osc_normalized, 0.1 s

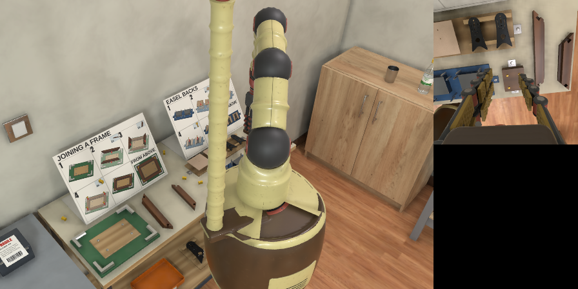R 594 -300 151, -2 2 -100, 26 -97 -2, 46. Base. Camera -712 530 1299, 69 -34 -64, -42 -91 3

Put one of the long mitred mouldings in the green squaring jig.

[0.027, -0.135, -0.093, -0.007, -0.003, 0.039, 0.42, 0.000, 0.000, 0.000]
